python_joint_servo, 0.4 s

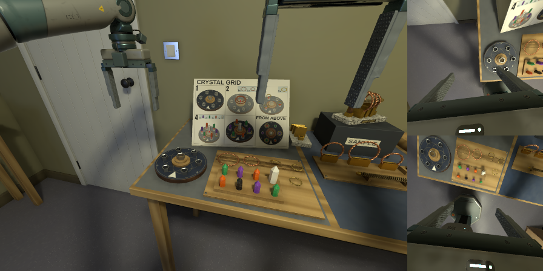R joints 151 25 -106 94 -35 100 -115, 430 -104 314, 0 0 -100, 0 -100 0, 128. L joints 135 35 -119 72 -56 101 -149, 640 320 213, 0 0 -100, 0 -100 0, 128. Torso joints 459. Base. Head 9 28. Camera 145 16 385, 87 14 -47, 15 -99 0
right.servo_j([2.636, 0.445, -1.854, 1.646, -0.618, 1.737, -2.000])
right.gripper.move(0.128)
left.servo_j([2.351, 0.615, -2.074, 1.259, -0.984, 1.759, -2.603])
left.gripper.move(0.128)
torso.move(0.459)
base.move(0.000, 0.000, 0.000)
head.move(0.156, 0.485)

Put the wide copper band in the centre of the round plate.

right.servo_j([2.636, 0.447, -1.854, 1.648, -0.618, 1.737, -2.000])
left.servo_j([2.352, 0.615, -2.074, 1.260, -0.984, 1.759, -2.602])
base.move(0.036, 0.082, -0.046)
